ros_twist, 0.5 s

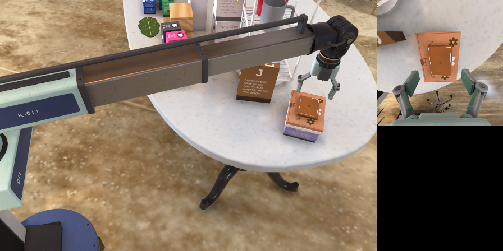R 1055 73 146, 0 0 -100, 85 -53 0, 90. Base. Camera 474 -583 834, 15 65 -74, 98 -22 1

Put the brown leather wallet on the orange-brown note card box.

twist: {linear: {x: 0.000, y: 0.000, z: 0.029}, angular: {x: 0.00, y: 0.00, z: 0.00}}
gripper: {position: 0.090}
cmd_vel: {linear: {x: 0.000, y: 0.000}, angular: {z: 0.000}}
